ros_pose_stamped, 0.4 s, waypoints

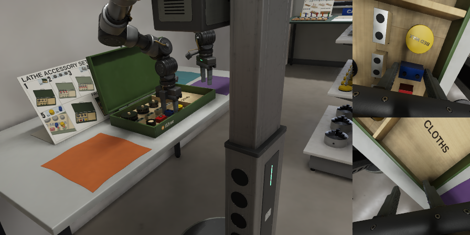R 303 -311 117, 0 0 -100, 91 -41 0, 50. L 330 -66 34, 0 1 -100, -100 -9 0, 54. Base. Camera -477 764 530, 62 -67 -41, -75 -66 -7
right_pose: {position: {x: 0.3032, y: -0.3109, z: 0.1171}, orientation: {x: -0.841, y: -0.541, z: 0.000, w: 0.001}}
right_gripper: {position: 0.0497}
left_pose: {position: {x: 0.3302, y: -0.0657, z: 0.0344}, orientation: {x: -0.738, y: 0.674, z: 0.002, w: 0.002}}
left_gripper: {position: 0.0537}
base: {forward: 0.0000, left: 0.0000, turn_left: 0.000}

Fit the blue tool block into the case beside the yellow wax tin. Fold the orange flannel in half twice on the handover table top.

right_pose: {position: {x: 0.3032, y: -0.3109, z: 0.1170}, orientation: {x: -0.841, y: -0.541, z: 0.000, w: 0.001}}
left_pose: {position: {x: 0.3304, y: -0.0658, z: 0.0522}, orientation: {x: -0.739, y: 0.674, z: 0.001, w: 0.003}}
